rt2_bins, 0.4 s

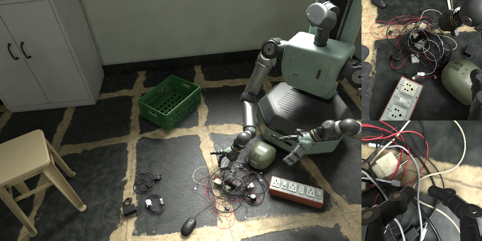R 627 -188 63, 51 -26 -82, -40 -91 4, 16, tips 0 -18 145, 23 102 129, 0 16 146, -23 102 129. L 486 103 308, 50 -58 -64, -77 -64 -1, 126, tips 0 76 145, 23 -74 147, 0 -74 147, -23 -74 147. Camera 1421 383 1405, -48 -54 -69, -68 73 -9

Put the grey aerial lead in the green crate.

0 130 130 112 129 129 120 222 128 128 128 128 128 128 128 128 128 128 128 128 128 128 128 128 128 128 0 128 128 128 128 128 128 128 128 128 128 128 128
